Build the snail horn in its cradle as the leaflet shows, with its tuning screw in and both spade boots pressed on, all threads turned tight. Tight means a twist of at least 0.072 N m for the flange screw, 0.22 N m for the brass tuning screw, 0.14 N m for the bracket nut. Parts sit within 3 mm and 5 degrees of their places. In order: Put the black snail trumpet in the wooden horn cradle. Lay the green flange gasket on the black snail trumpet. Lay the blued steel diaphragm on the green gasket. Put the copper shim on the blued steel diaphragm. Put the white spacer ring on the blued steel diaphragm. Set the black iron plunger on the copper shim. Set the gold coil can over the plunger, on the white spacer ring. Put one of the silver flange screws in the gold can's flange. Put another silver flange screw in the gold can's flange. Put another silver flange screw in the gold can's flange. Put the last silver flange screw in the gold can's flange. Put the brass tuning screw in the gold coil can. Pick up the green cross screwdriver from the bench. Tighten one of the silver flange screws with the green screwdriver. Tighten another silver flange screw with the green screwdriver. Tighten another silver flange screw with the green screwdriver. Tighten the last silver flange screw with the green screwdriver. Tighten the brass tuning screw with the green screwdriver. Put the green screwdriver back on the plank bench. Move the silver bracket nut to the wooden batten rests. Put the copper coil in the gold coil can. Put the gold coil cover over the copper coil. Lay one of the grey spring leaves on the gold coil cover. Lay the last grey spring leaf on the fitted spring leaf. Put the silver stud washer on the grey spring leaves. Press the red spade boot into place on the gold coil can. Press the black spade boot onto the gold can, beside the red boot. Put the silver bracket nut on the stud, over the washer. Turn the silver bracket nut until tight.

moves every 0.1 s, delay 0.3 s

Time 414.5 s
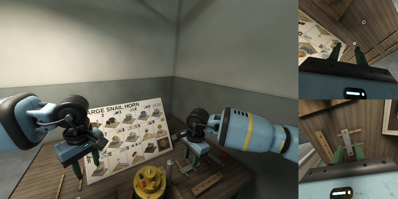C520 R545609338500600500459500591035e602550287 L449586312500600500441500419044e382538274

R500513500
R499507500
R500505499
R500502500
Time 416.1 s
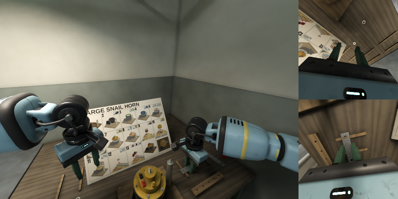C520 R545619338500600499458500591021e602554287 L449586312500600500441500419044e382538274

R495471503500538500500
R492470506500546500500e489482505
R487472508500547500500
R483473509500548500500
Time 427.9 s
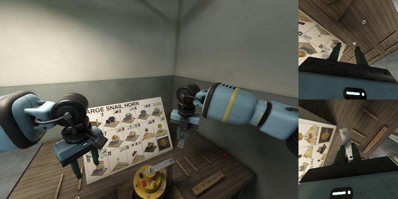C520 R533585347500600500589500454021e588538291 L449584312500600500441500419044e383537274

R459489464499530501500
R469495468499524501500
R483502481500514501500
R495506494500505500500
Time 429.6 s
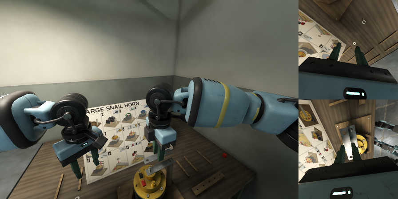C520 R507580319500600500542500409021e579530291 L449584312500600500441500419044e382537274

hold
hold
hold
R500501500501500500500
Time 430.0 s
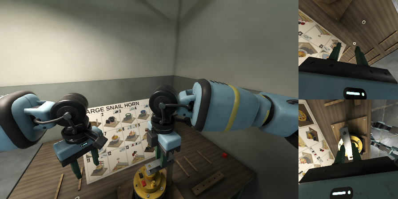C520 R509581315500600499544499410021e582530291 L449584312500600500441500419044e382537273

hold
R500501501
R500502500
R500503500
R500503500
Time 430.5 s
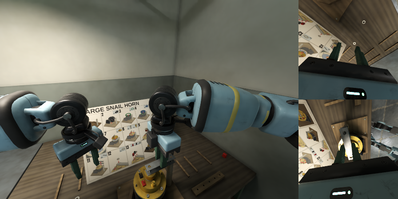C520 R509581316500600500544500410021e582530291 L449584312500600500441500419044e382537274

R500503500
R500503500
R500503500
R500503500
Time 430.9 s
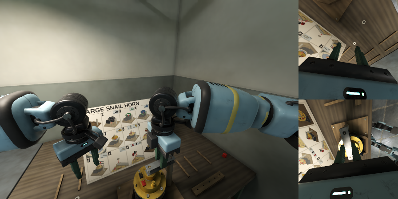C520 R509582316500600500544500410021e582531291 L449584312500600500441500419044e382537274

R500503500
R500504500e500497499
R500505500e500500500
R500506500e499502501
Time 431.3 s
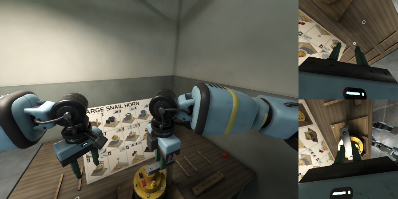C520 R509584316500600500544500410021e582531291 L449584312500600500441500419044e382537274

R500505500
R500500500 L500500500
hold
hold
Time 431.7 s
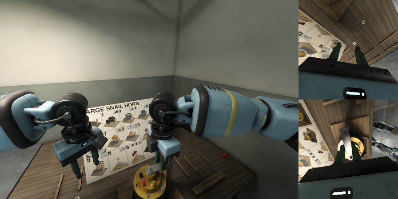C520 R509586316500600500544500410021e582532291 L449584312500600500441500419044e382537274

hold
hold
hold
hold
hold
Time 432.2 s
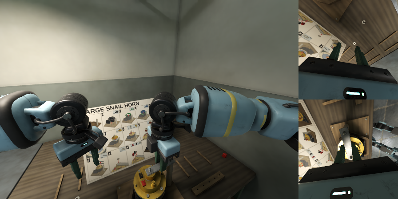C520 R509586316500600500544500410021e582532291 L449584312500600500441500419044e382537274

R500500500500500500510
R500499500500500500509
hold
R500500500
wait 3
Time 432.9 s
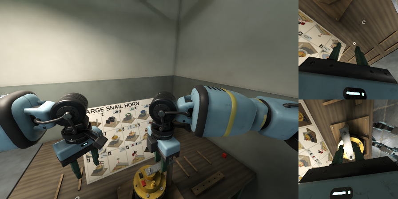C520 R509586316500600500544500410030e582531291 L449584312500600500441500419044e382537274

R504489502 L492508498500506500485
R510479506 L483518496500513500500
R527480515 L476529493500519500500
R544490524 L474536493500522500500
R551501528 L479539495500523500500
R545511526 L486538496500521500500
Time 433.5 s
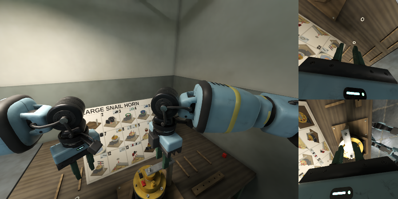C520 R511581317500600500544500410030e583530290 L445588311500600500434500425029e379540271

R530517517 L492531497500516500500
R515519508 L496521499500510500500e498505498
R505512503 L498511500500505500500
R501504501
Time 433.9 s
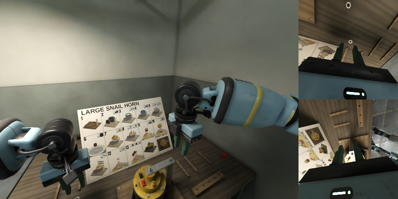C520 R530581328500600500544500410030e595532287 L436604308500600501413500450029e372549265

hold
hold
L498509500499500500500
L496518500
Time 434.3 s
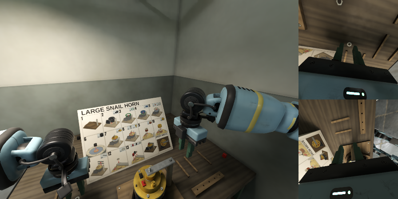C520 R534586330500600500544500410030e597535287 L435610308500600501409500459029e372551265

L497517500
L499510500
L500505500
L500503500
L500502500
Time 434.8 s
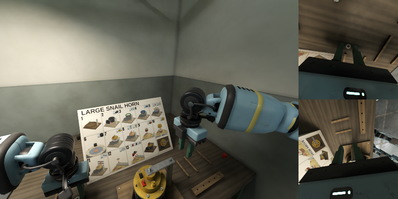C520 R534586330500600500544500410030e597535286 L434615308500600500409500459029e371553265

hold
L500501500500499500480
hold
hold
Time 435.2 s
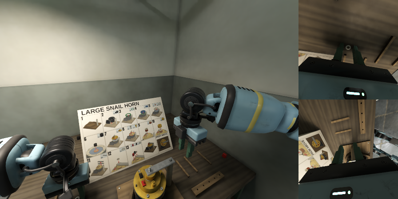C520 R534586330500600500544500410030e597535287 L434617308500600500409500459029e371554265

hold
hold
hold
hold
hold
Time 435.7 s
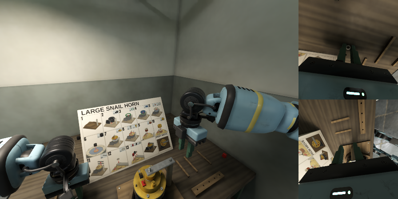C520 R534586330500600500544500410030e597535287 L434617308500600500409500458015e371554265

L500492500
L501480501
L505463504
L510451508
L519448514e517475517
L529452519e528473524
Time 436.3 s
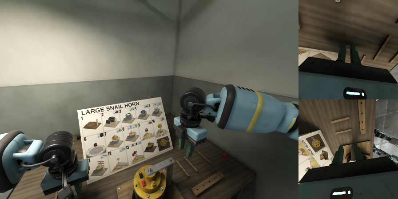C520 R534586330500600500544500410030e597535287 L435611309500600500409500458015e371552264

L539461521
L547467519
L553474515
L556481510
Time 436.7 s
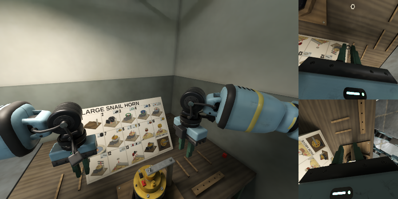C520 R534586330500600500544500410030e597535286 L444589315500600500409500458015e378542271

L559486503e548487522
L559489496e546488517
L559492488e545489513
L556495482e543492510
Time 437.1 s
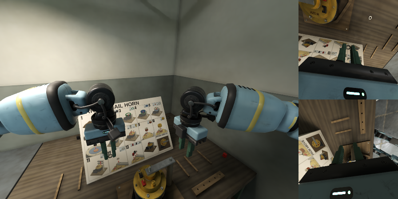C520 R534585330500600500544500410030e597535286 L468578321500600499409500458015e398535284

L546498480e534494506
L535501481
L519506488
L506507496
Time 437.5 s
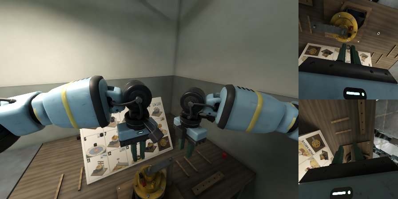C520 R534586330500600500544500410030e597535287 L492576315500600500409500458015e418531290

L499506500
hold
hold
hold
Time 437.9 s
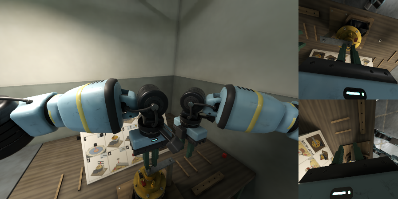C520 R534586330500600500544500410030e597535287 L499578311500600500409500458015e425531292

L500501500500501500500
L500503500
L500504500500501500500
L499503500
L499502500
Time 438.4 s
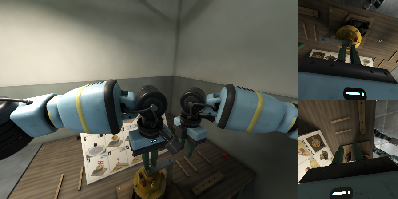C520 R534586330500600500544500410030e597535287 L499579311500600500409500459015e425531292

L500502500
hold
L500502500
L500502500
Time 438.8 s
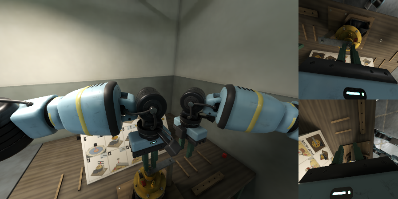C520 R534586330500600500544500410030e597535287 L499580311500600500408500460015e425532292

hold
L500501500
hold
L500503500
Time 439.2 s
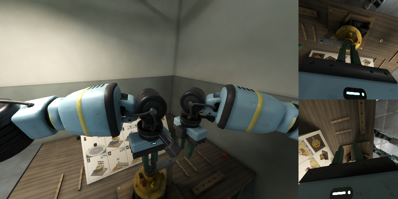C520 R534586330500600500544500410030e597535287 L499581311500600500409500460015e425532292

L500505500
L500506500
L500505500
L500505500
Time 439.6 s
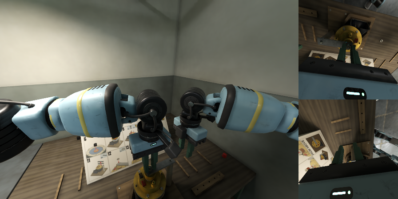C520 R534586330500600500544500410030e597535287 L499582311500600500408500460015e425533292

L500505500
L500504500
hold
hold
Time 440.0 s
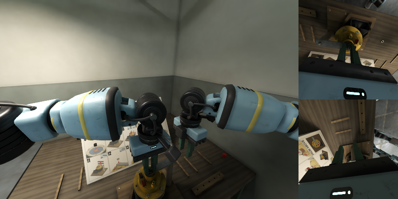C520 R534586330500600500544500410030e597535287 L499584311500600500409500460015e425534292

hold
L500503500500500500510
L500503500500500500508
hold
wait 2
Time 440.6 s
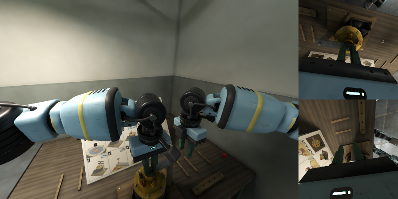C520 R534586330500600500544500410030e597535287 L499584311500600500409500460017e424534292

hold
R514499506501502497500 L501494500
R530499512503504494500 L499485501
R544499517504505492500 L487474506
R553500520504506490500 L472469510
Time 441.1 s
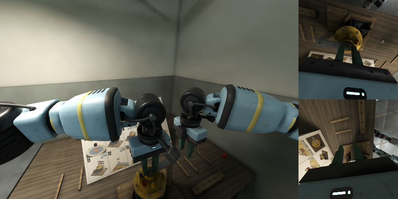C520 R534586330501600500544500410030e598535287 L499584311500600500409500460023e424534292

R557501523504506488500 L458475515
R559503524505507487500e511496492 L449486519499500500500e464495489
R559505523505507487500 L446496521
R559507522504507487500 L445501520500500501500
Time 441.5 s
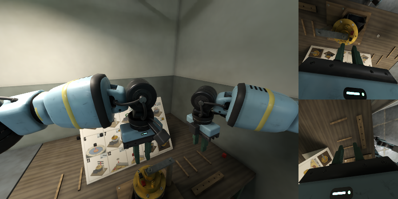C520 R554586338514599505536500407030e603535284 L491573314500600500408500460023e420530291

R559513522503507487500 L446507520
R554519521503506488500 L449513519
R545527517503506488500 L455521517
R533530512503505490500 L466526513
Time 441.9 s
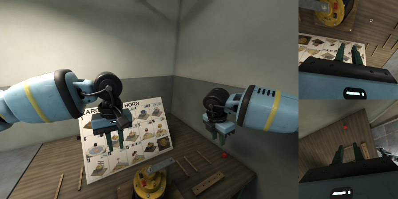C520 R583589349535593509525500403030e607535281 L465572323500600500408500460023e400532284

R519528507502504492500 L479526507
R508520503501503495500 L492520503
R501511501501501497500 L498512500
R500504500
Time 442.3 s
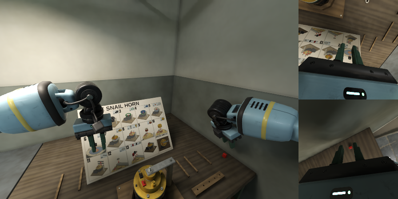C520 R598599354548587509518500402030e608540282 L450581329500600500408500460023e392537281

hold
hold
hold
R498507499499492500500
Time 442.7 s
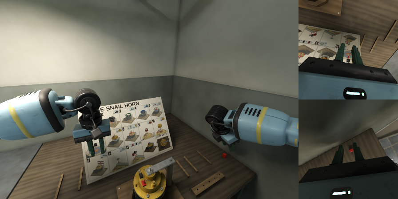C520 R599604355552585509516500401030e606543283 L449585329500600500408500460023e390541280

R497514498499483500500e513499492
R498519498500481500500
R498519500500484500500
R498516500500491500500
R500510500500497500470 L500500501
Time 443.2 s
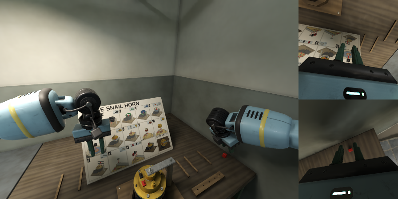C520 R598607354550585514528499404030e609543282 L449585329500600500408500460023e390540280

R500504500
hold
hold
hold
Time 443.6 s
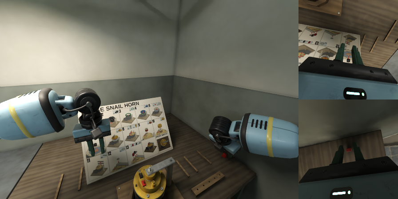C520 R598613354548585522542500409019e612545280 L449585329500600500408500460023e390540280

hold
R498490503500499500500
R496479506500496500500
R488464513500490501500
R481454520500484500500
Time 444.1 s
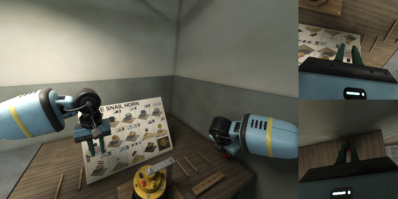C520 R597613354548585522542499409014e612545280 L449585329500600500408500460023e390540280

R474448524500479500500
R469449523500476500500e487477503
R464451522501474500500 Le500496499
R458455521501471500500
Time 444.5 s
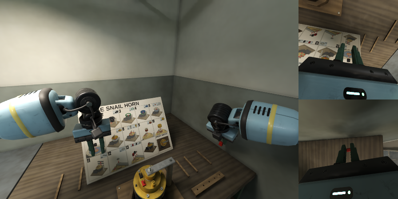C520 R590594362541586531562499421014e609538281 L449585329500600500408500460023e390540280

R451462519500468500500
R444469516500465500500 L500501500499500500500
R438478511501462500500
R435487505501460500500
